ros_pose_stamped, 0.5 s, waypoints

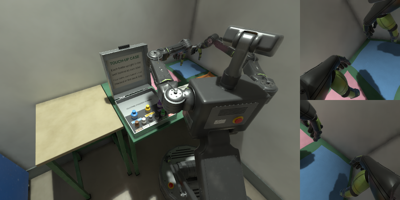R 711 -167 923, 12 0 -99, 93 36 11, 81, tips 15 -1 124, 21 94 125, 4 94 125, -12 95 122, -27 92 108. L 637 2 926, 10 1 -99, -99 -2 -10, 80, tips 15 1 124, 21 -95 125, 4 -95 125, -13 -95 122, -27 -92 108. Base. Camera -419 386 1497, 73 -9 -68, -13 -99 -1
right_pose: {position: {x: 0.7110, y: -0.1671, z: 0.9235}, orientation: {x: 0.567, y: 0.822, z: 0.033, w: 0.050}}
right_gripper: {position: 0.0806}
right_thumb: {thumb_x: 0.0150, thumb_y: -0.0011, thumb_z: 0.1244}
right_index: {index_x: 0.0214, index_y: 0.0945, index_z: 0.1252}
right_middle: {middle_x: 0.0039, middle_y: 0.0945, middle_z: 0.1254}
right_ring: {ring_x: -0.0125, ring_y: 0.0950, ring_z: 0.1216}
right_little: {little_x: -0.0268, little_y: 0.0921, little_z: 0.1081}
left_pose: {position: {x: 0.6369, y: 0.0017, z: 0.9265}, orientation: {x: -0.713, y: 0.699, z: -0.035, w: 0.038}}
left_gripper: {position: 0.0803}
left_thumb: {thumb_x: 0.0146, thumb_y: 0.0006, thumb_z: 0.1239}
left_index: {index_x: 0.0212, index_y: -0.0947, index_z: 0.1252}
left_middle: {middle_x: 0.0039, middle_y: -0.0947, middle_z: 0.1248}
left_ring: {ring_x: -0.0125, ring_y: -0.0952, ring_z: 0.1216}
left_little: {little_x: -0.0267, little_y: -0.0924, little_z: 0.1079}
base: {forward: 0.0000, left: 0.0000, turn_left: 0.000}

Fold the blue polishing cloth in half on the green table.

right_pose: {position: {x: 0.7497, y: -0.1914, z: 0.8292}, orientation: {x: 0.609, y: 0.793, z: -0.014, w: 0.026}}
right_gripper: {position: 0.0804}
right_thumb: {thumb_x: 0.0150, thumb_y: -0.0006, thumb_z: 0.1244}
right_index: {index_x: 0.0214, index_y: 0.0946, index_z: 0.1252}
right_middle: {middle_x: 0.0039, middle_y: 0.0947, middle_z: 0.1254}
right_ring: {ring_x: -0.0124, ring_y: 0.0952, ring_z: 0.1216}
right_little: {little_x: -0.0276, little_y: 0.0955, little_z: 0.1064}
left_pose: {position: {x: 0.6775, y: -0.0235, z: 0.8307}, orientation: {x: -0.714, y: 0.700, z: -0.002, w: 0.002}}
left_gripper: {position: 0.0806}
left_thumb: {thumb_x: 0.0146, thumb_y: 0.0008, thumb_z: 0.1239}
left_index: {index_x: 0.0212, index_y: -0.0949, index_z: 0.1251}
left_middle: {middle_x: 0.0039, middle_y: -0.0949, middle_z: 0.1248}
left_ring: {ring_x: -0.0125, ring_y: -0.0953, ring_z: 0.1215}
left_little: {little_x: -0.0274, little_y: -0.0959, little_z: 0.1063}
base: {forward: -0.0002, left: 0.0002, turn_left: 0.000}
